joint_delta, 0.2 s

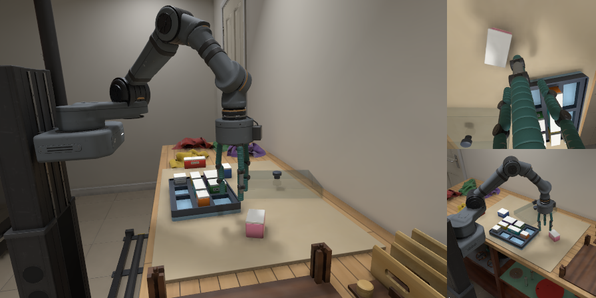R joints -14 58 44 94 -13 48 -2, 507 -246 113, 0 -1 -100, -81 -58 0, 62. Torso joints 871. Base. Camera 356 -935 396, 17 96 -23, 98 -18 -3

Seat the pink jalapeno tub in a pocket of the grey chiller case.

R526475530440492534578503
